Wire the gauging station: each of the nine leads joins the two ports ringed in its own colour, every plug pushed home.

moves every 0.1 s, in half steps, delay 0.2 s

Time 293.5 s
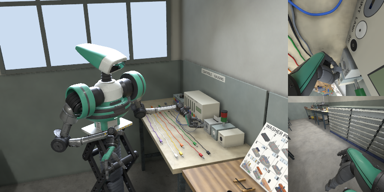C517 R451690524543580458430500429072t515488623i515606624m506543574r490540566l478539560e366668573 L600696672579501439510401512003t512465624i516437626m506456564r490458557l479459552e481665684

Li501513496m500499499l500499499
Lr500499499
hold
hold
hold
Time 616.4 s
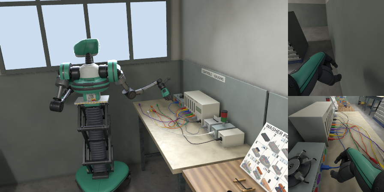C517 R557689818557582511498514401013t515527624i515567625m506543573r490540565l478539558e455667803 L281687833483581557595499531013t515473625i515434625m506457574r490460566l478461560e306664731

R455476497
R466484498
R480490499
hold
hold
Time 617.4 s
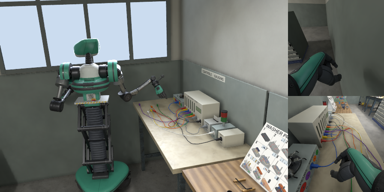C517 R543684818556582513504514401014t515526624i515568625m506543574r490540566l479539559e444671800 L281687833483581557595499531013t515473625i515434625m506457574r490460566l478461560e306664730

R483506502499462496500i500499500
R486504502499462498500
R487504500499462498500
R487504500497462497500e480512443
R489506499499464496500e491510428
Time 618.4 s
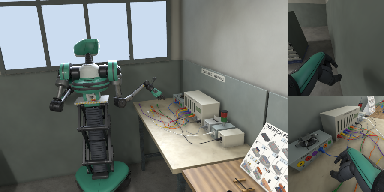C517 R535687820541580543564508424014t515526624i515567625m506543574r490540566l479539559e436676768 L281687833483581557595499531013t515473625i515434625m506457574r490460566l478461560e306664731

R490506501499462498500e522476412
R491504502499462498500e527468416
R491506502499462498500e529462417
R491506502497462497500e531456420
R491506502499462496500e535450422
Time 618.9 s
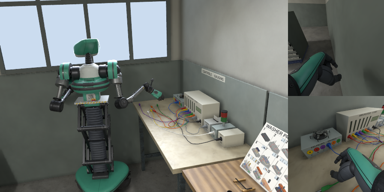C517 R532689821527580554586505450014t515526624i515567626m506543574r490540566l479539559e442669746 L281687833483581557595499531013t515473625i515434625m506457574r490460566l478461560e306664730

R491506502500462497500e538444428
R491508502499462498500e531448441
R491506505497464497500e527454455
R491508505497464497500
R491510505499462498500
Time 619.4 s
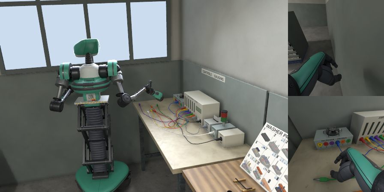C517 R530691822510581558598502481014t515526624i515567625m506543574r490540566l479539559e450657729 L281687833483581557595499531013t515473625i515434625m506457574r490460566l478461560e306664730

R490512506500462497500e523464475
R487516509499464496500e515478487
R483528514497472497500e500502503
R482538519499482498500
R486538517
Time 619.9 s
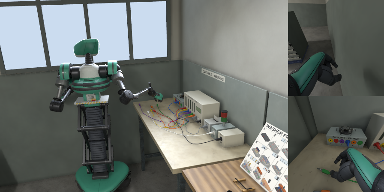C517 R526695824494582557599499512014t515526624i515567626m506543574r490540566l479539559e455650724 L281687833483581557595499531013t515473625i515434625m506457574r490460566l478461560e306664731

R493530514
R498516507500500500500
hold
R500500500
hold
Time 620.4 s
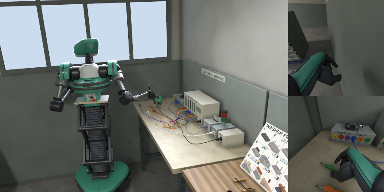C517 R524702827492582557599499516014t515526624i515567626m506543574r490540566l479539559e454653727 L281687833483581557595499531013t515473625i515434625m506457574r490460566l478461560e306664730

R500500503
R501508510500506500500
R501516520500514500500
R501526526500518500500e482540537
R501528526500516500500e493528532
R499526520500510500500e503514519
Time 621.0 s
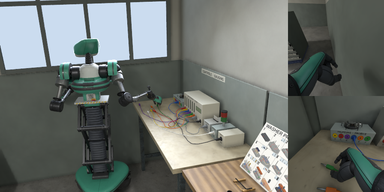C517 R524705831496582557600499508014t515526624i515567626m506543574r490540566l479539559e451658732 L281687833483581557595499531013t515473625i515434625m506457574r490460566l478461560e306664730

R499518511e508504509
R500510503e507500502
Re503498500
R500500500
hold
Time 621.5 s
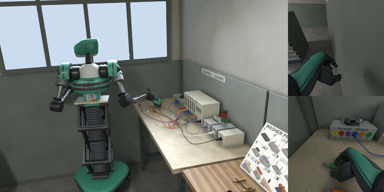C517 R524709833498582558600499504014t515526624i515567625m506543574r490540566l479539559e452660734 L281687833483581557595499531013t515473625i515434625m506457574r490460566l478461560e306664731

Rt500503500i500497500
Rt499505500i500495500
Ri500494500
Rt499505500i500494500
Rt500505500i501494500
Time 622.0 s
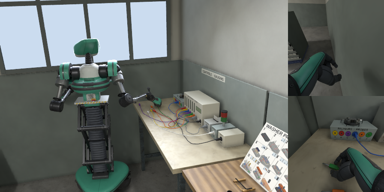C517 R524709834498582558600499504008t515530625i515563626m506543574r490540566l479539559e452660734 L281687833483581557595499531013t515473625i515434625m506457574r490460566l478461560e306664730

Rt500505500i501494500
Rt500501500i501497500
Rt500510496i501490496m500500499r500500499
Rt501519493i503482492m500500497r500500497l500501498
Rt501516494i502486494l501500497
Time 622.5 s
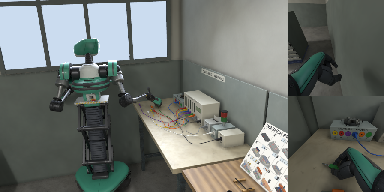C517 R524709833498582558600499504003t515533625i516558626m506543574r490540566l479539559e452660734 L281687833483581557595499531013t515473625i515434625m506457574r490460566l478461560e306664730

Rt501512496i502490496m500500497r500500497l501500497
Rm500500497r500500497l501500497
Rt501511497i502489496m500500497r500500497
Rm500500497r500500497l500500498
Rm500500497r500500497l500500498
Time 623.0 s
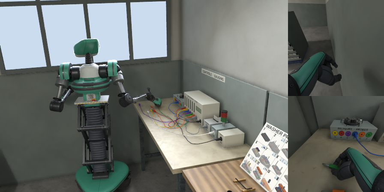C517 R524709834498582558600499504002t515534624i516558625m506544569r490540561l479539554e452660734 L281687833483581557595499531013t515473625i515434625m506457574r490460566l478461560e306664730

R500496500
R500484500m500500497r500501498l500501498
R500466500500502500500
R500446500500508500500
R502434496500514500500m500501498r499501499l500501499e506492492
R507442486500524500500t502512496i502487496e511490491
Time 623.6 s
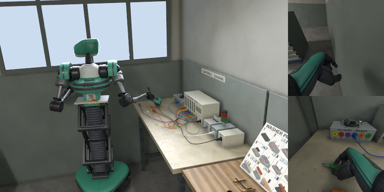C517 R524704833499582558600499503002t515534624i516558625m506544565r491541558l479540552e452660734 L281687833483581557595499531013t515473625i515434625m506457574r490460566l478461560e306664730

R516458476500532500500e509492495
R522474468500538500500t502515495i502485494r500501499l500501500e503498500
R525480465500538500500t502512496i502487495m500500499e497506505
R525486462500538500500t501512496r500501499e500506506
R525488462500536500500t501511497i502489496r500501499e507502505
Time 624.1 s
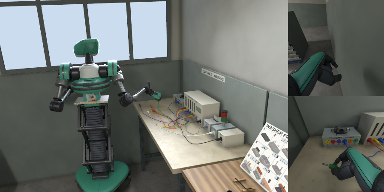C517 R528692828514581556597499477002t516534624i516557625m506545563r490542556l478541551e453658733 L281687833483581557595499531013t515473625i515434625m506457574r490460566l478461560e306664730

R527488464500536500500t501512496i502488496e506504510
R527490464498538501500t501511497i501489496e501514520
R527492464498538501500e499518527
R528492465499538498500e501518528
R530490464499536498500
